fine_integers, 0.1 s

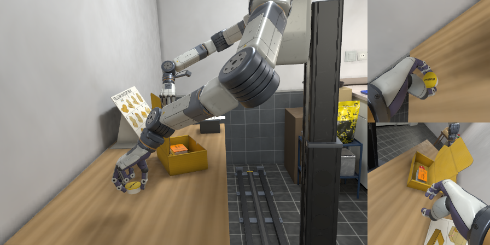R 516 -245 976, 0 0 -100, -17 99 0, 34, tips 15 23 124, 24 72 125, 6 71 125, -10 40 66, -21 39 59. L 480 374 878, 0 0 -100, -96 -27 0, 38, tips 15 -19 124, 24 -72 125, 6 -72 125, -10 -42 56, -22 -42 51. Base. Camera 109 1154 1275, 24 -94 -24, -97 -23 -7
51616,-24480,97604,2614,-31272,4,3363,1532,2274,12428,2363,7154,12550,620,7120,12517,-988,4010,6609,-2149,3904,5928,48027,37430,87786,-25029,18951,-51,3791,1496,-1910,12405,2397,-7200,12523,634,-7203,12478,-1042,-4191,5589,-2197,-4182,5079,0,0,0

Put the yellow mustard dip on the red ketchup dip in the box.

51638,-24488,97619,2615,-31275,12,3428,1512,2252,12430,2365,7141,12548,618,7109,12487,-998,4029,6569,-2100,3854,5908,44135,33445,88867,-25094,18914,-29,2297,1585,-2982,12229,2285,-6630,12430,622,-6625,12298,-1020,-4174,5611,-2153,-4182,5061,-10,15,-3
